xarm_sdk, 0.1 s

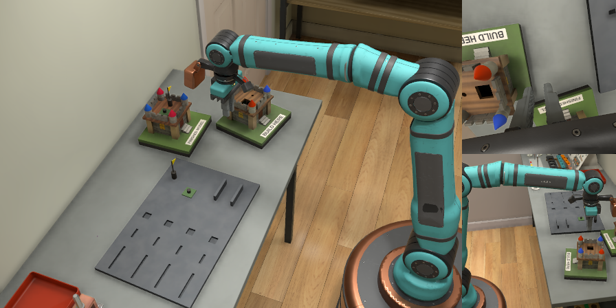R 695 -242 139, 0 -1 -100, 40 92 -1, 16. Camera 491 995 1214, 11 -69 -71, -99 -12 -4
arm.set_servo_cartesian([694.7, -242.2, 138.9, -179.7, 0.1, 156.3])
arm.set_gripper_position(126)

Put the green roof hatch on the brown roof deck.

arm.set_servo_cartesian([719.9, -180.1, 123.4, -180.2, 0.1, 163.6])
arm.set_gripper_position(180)
